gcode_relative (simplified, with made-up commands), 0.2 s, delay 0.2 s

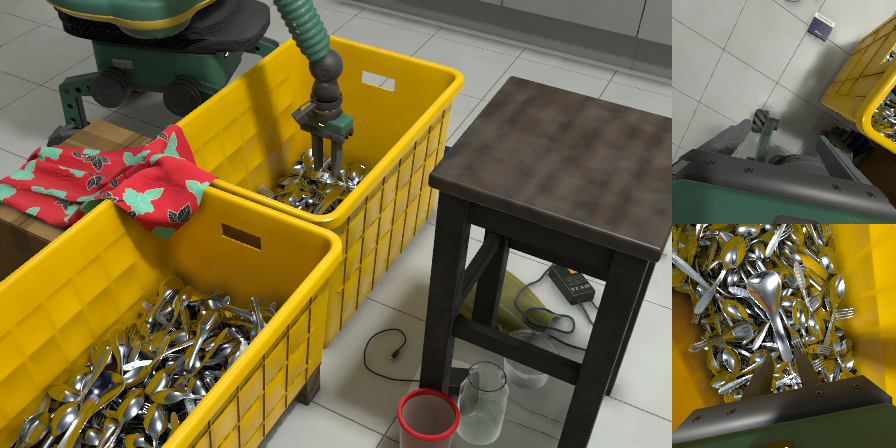R 492 -328 190, 0 0 -100, -94 35 0, 35. L 340 111 438, 0 0 -100, 0 -100 0, 110. Base. Camera 823 -1796 1282, -16 75 -64, 98 21 0

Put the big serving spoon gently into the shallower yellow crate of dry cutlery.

T1 G91 G1 X0.0 Y-0.4 Z-0.7
T2 G91 G1 X0.0 Y-0.6 Z0.1 A0.2 B0.0 C0.0 S110.0
M100 (base) -10.7 -30.7 1.8
